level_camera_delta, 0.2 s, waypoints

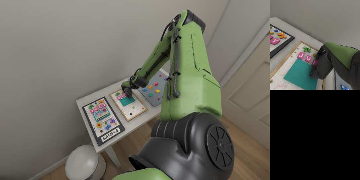R -58 593 487, -9 99 -9, -54 3 84, 14, tips 18 26 106, 17 68 107, 6 43 74, -10 40 66. Base. Head -51 48. Camera 595, 0 75 67, 100 0 0

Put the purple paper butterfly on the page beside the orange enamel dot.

R500495500502499502501t500500500i500500500m500501500r500500500 B500500500 E501500
